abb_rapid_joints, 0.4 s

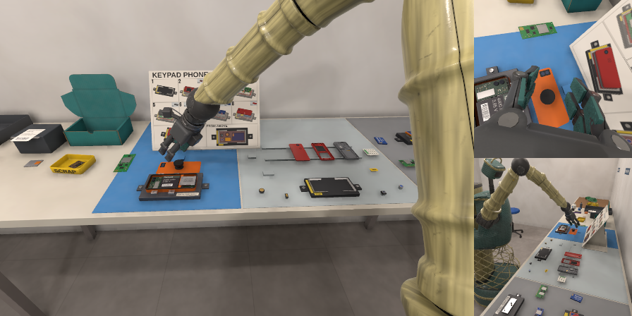R joints 146 12 24 107 -11 -11 156, 811 -13 76, 46 41 -79, 67 -74 0, 60. Torso joints 424. Base. Camera 135 -26 470, 79 -24 -56, -29 -96 0
MoveAbsJ [145.7,12.1,23.9,107.0,-11.3,-11.4,155.9], vmax, fine, tool0;
g_MoveTo 60.1;
Set_torso [424.3];
Set_base [0.0,0.0,0.0];

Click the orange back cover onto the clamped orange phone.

MoveAbsJ [144.3,11.1,22.9,107.6,-5.4,-8.9,149.9], vmax, fine, tool0;
g_MoveTo 49.1;
